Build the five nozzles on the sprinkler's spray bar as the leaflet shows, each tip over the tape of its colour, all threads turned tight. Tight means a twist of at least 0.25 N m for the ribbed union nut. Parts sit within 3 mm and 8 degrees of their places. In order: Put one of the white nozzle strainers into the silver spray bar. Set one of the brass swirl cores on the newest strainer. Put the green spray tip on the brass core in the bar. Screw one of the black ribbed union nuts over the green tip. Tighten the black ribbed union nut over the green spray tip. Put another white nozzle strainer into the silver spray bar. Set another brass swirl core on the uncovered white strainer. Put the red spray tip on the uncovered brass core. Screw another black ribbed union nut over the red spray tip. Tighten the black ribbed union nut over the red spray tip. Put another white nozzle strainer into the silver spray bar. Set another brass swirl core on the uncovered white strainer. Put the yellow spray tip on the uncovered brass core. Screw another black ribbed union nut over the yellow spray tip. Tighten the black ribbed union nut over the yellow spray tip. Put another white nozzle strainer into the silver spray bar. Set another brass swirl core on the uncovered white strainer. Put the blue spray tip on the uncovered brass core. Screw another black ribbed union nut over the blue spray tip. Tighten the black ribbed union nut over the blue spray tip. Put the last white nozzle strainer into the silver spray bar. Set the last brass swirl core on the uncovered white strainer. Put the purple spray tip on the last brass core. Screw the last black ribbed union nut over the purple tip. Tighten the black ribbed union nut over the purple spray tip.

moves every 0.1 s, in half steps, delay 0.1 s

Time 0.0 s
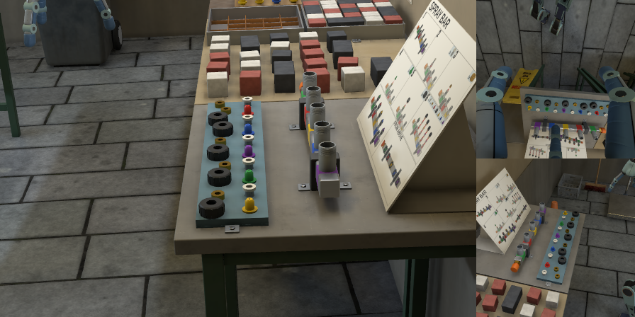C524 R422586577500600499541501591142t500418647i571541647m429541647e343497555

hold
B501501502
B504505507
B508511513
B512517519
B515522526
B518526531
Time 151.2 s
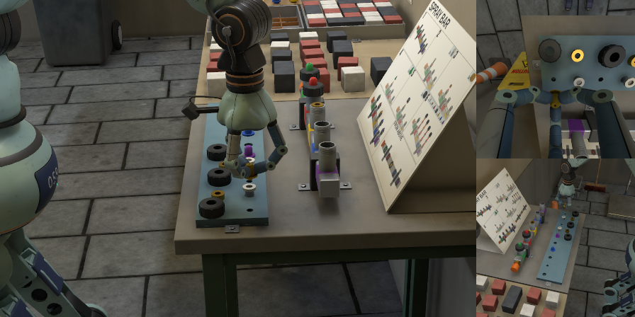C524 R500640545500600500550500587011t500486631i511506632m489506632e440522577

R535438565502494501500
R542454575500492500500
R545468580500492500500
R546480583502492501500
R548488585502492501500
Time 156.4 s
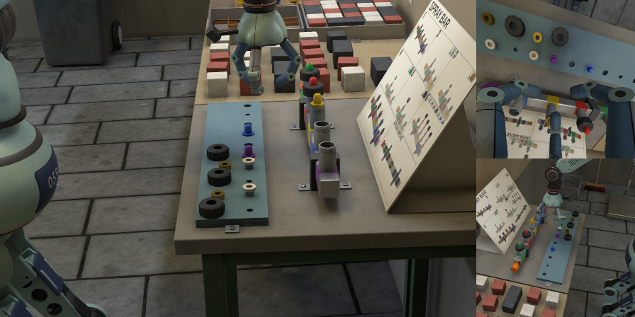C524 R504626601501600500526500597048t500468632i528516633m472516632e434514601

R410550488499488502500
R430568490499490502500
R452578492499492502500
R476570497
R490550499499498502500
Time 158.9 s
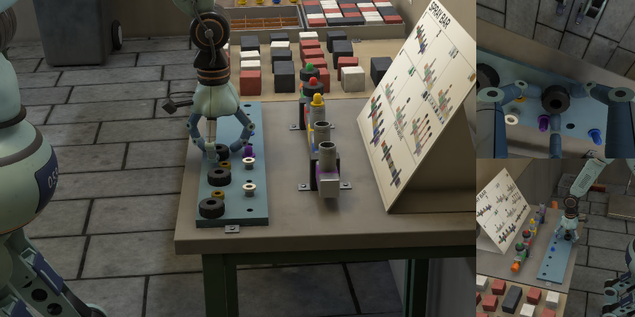C524 R484658598500600500516500599048t500468632i528516633m472516632e441519600

Ri495497500m504498500
Rt500506500i496498500m504498500
Rt500501500i499500500m501500500
Rt500504498i496498497m505498497
Rt500506497i492495495m509495495
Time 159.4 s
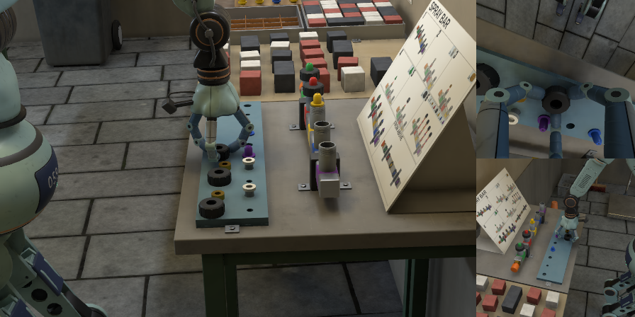C524 R484658598500600500516500599039t500473633i524514633m476514633e441519600

Rt500508496i489493494m511493494
R500490500t500505498i493496497m507495497
R500470500
R500444500500496500500
R504420501500492500500i494496497
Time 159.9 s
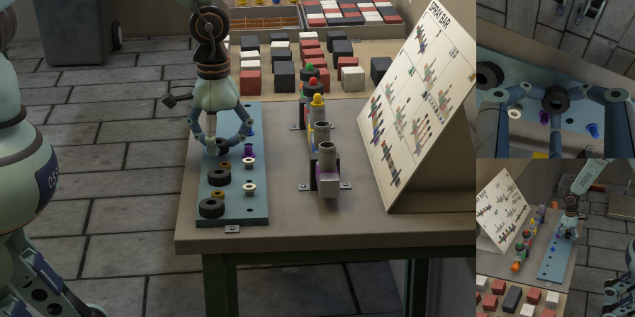C524 R484653598500600500516500599037t500474633i523514632m477513632e439518600

R514410502500482500500
R526412504500472500500t500506497i493495497m508495496
R538424505500466500500t500507496i492495496m509495495
R548440506500464500500t500508495i491494495m510494494
R558454509500464500500t500508496
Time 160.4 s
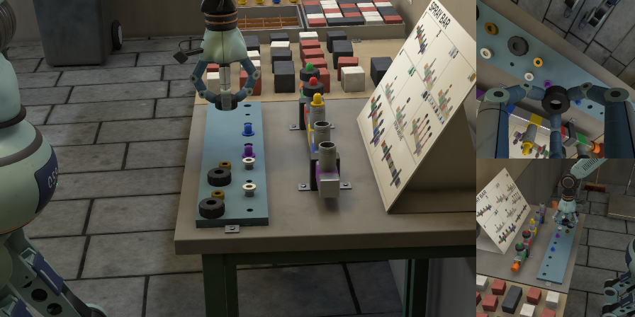C524 R491631599500600500493500600036t500474632i523513632m477513632e427509600

R562468508500464500500i490494495
R566480509500464500500
R568488510500464500500
R571494508500464500500
R576498510500464500500t500507497i492495496m508495496
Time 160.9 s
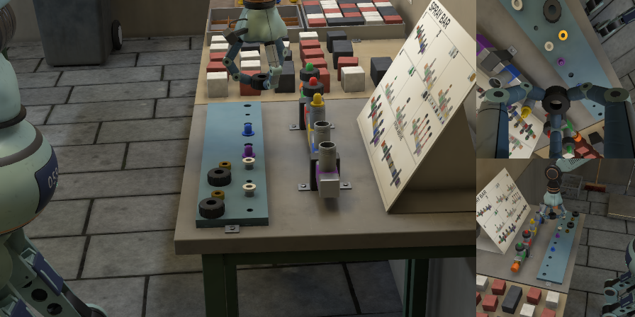C524 R509624602500600500460500592036t500474632i523513632m477513632e434514601

R582502512501464498500t500506497m507495496
R586504511501468498500t500507497m508494496
R577506508501476498500t500508496i490494495m509494495
R558510507501486498500
R534508506m510494495
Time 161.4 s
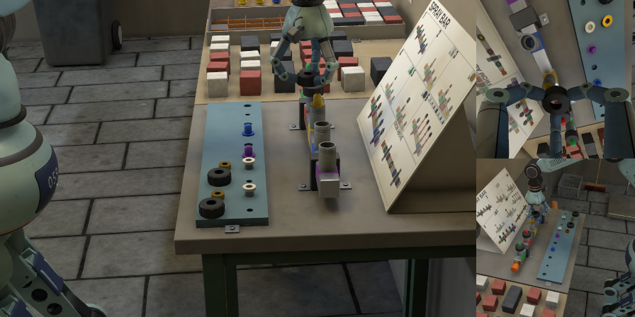C524 R530625604499600500435500576036t500474632i523514632m477513632e449527602

hold
R502500501
hold
hold
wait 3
R501518498
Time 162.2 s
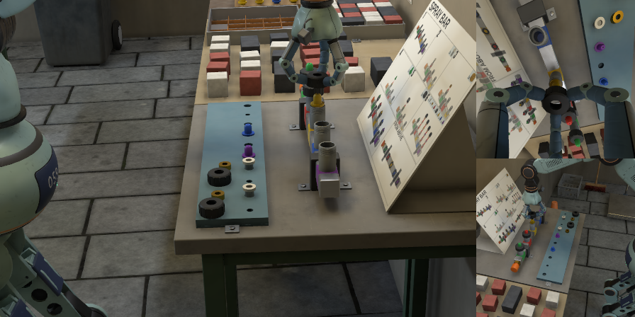C524 R533626605500600500435500576036t500475632i523514632m477513632e452531603

R501536498
R501540498
R500536500
R500530500
R500522500
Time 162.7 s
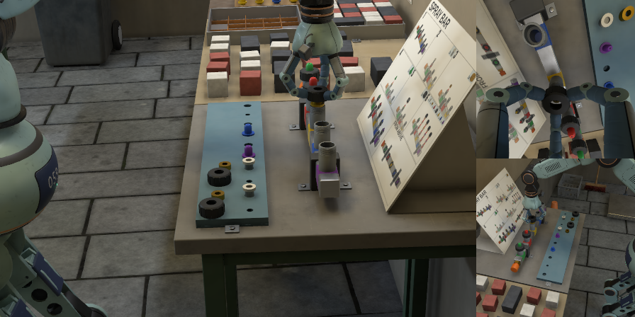C524 R533634604500600500435500576036t500475632i523514632m477513632e454534603

R500514500
R500508500
R500504500
Rt500506496i493495496m508495496
Rt500505498i493495497m507495497
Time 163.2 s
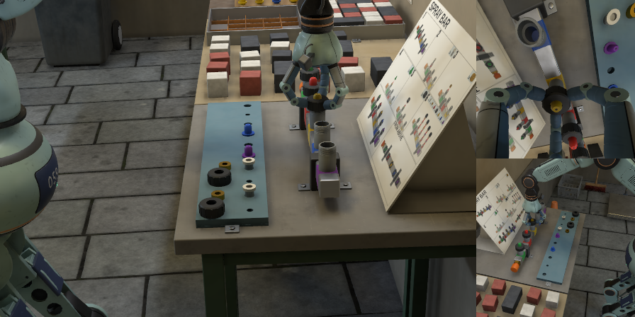C524 R533637604500600500435500576036t500475632i523514632m477514632e455535603

Ri494496497m506495497
R500500500499508502500
R500500500499544502500
R498500499500584500500
R498500499500602500500
